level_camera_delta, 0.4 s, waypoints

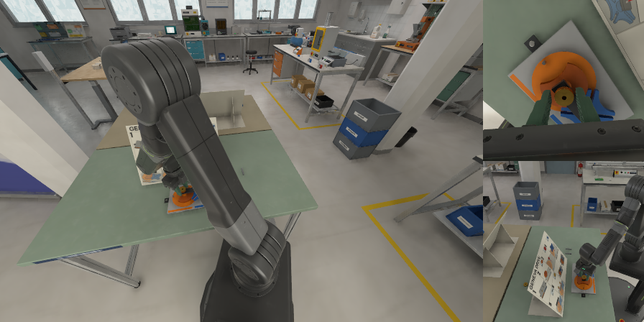R -268 604 434, 0 100 0, 37 0 93, 36. Base. Camera 674, 0 70 71, 100 0 0

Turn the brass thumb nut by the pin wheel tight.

R500499500500429500499 B500500500
